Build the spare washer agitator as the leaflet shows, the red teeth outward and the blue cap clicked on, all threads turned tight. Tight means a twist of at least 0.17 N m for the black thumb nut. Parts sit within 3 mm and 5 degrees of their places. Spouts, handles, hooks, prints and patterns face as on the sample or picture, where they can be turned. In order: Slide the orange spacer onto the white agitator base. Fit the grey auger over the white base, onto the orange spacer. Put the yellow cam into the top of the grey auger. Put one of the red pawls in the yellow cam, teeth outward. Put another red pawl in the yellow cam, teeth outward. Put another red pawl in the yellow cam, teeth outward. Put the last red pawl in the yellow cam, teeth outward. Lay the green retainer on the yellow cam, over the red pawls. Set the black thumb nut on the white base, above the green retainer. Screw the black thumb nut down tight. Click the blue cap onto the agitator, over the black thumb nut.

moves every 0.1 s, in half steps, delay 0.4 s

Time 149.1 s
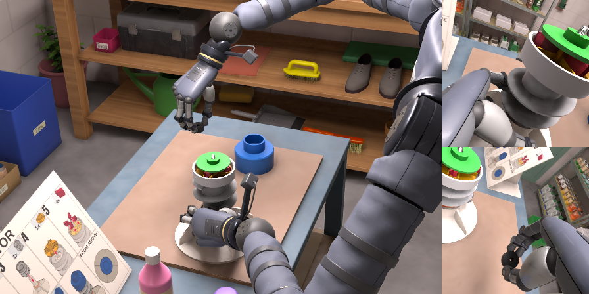C533 R483712599499600501429500430021t515527624i523563625m506562625r490543556l478542551e570647647 L491741556513553584599500485085t515503624i523403626m506403625r490460566l478461559e527705435

R519466416500464500500e464490474 L500500500
R517470421500466500500e463494472
R514476427497468499500e465498471
R512486437497470499500
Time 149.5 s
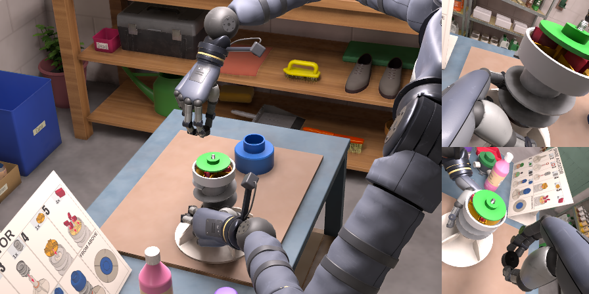C533 R486704582499600501448500415021t514527624i523562625m506562626r490543556l478542551e565644644 L491741557513553584599500485084t515503624i523404625m506403625r490460566l478461559e527705435

R511494449500472500500
R508504460500476500500
R504508473499482498500t502508498i500495499m500495498
R502508486499488498500
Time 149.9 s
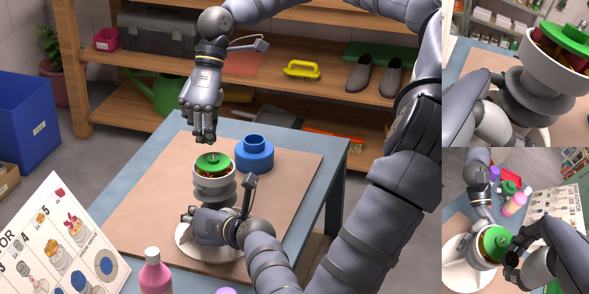C533 R490698564499600500473500404021t514527624i523562625m506562626r490543556l478542551e556643637 L491742557513553584599500485084t515503624i523404625m506403625r490460566l478461559e527705435

R502506495
R502504499
R500502500500500500500
R500500500
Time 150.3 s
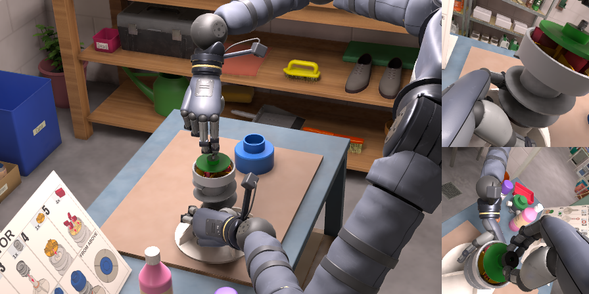C533 R491699558500600500487500401021t515527624i524562625m506562625r490543556l478542551e552644634 L491741557513553584599500485084t515503624i523404625m506403625r490460566l478461559e527705435

hold
Lt500495500i500505500m500505500
hold
Lm500505500
Lt500496500i500505500m500505500
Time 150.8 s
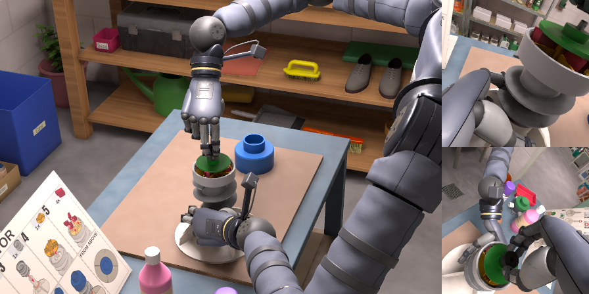C533 R491699558500600500488500401020t516527624i524562625m506562625r490543556l478542551e551645633 L491741557513553584599500485084t515503624i523404625m506403625r490460566l478461559e527705435

Lt500496500m500505500
Lt500496500i500505500m500505500
Lt500496500i500505500m500505500
Lt500496500i500505500m500501500
